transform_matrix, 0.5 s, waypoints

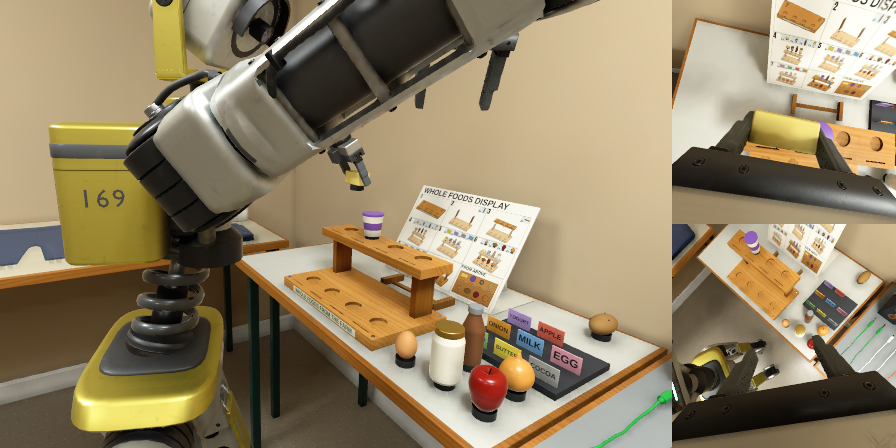R 363 -51 498, 13 48 -87, 97 -26 0, 76. L 397 544 308, 48 15 -87, 30 -95 0, 75. Base. Camera 88 -593 462, 21 95 -24, 98 -21 3
right matrix: 0.226 0.965 0.130 0.363 0.835 -0.261 0.484 -0.051 0.502 -0.001 -0.865 0.498; gripper: 0.076
left matrix: 0.827 0.302 0.475 0.397 0.263 -0.953 0.148 0.544 0.498 0.003 -0.867 0.308; gripper: 0.075
base: 0.000 0.000 0.000

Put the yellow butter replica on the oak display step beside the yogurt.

right matrix: 0.227 0.965 0.130 0.363 0.835 -0.261 0.484 -0.051 0.501 -0.001 -0.865 0.498
left matrix: 0.816 0.343 0.466 0.389 0.298 -0.939 0.169 0.558 0.496 0.001 -0.868 0.206; gripper: 0.069
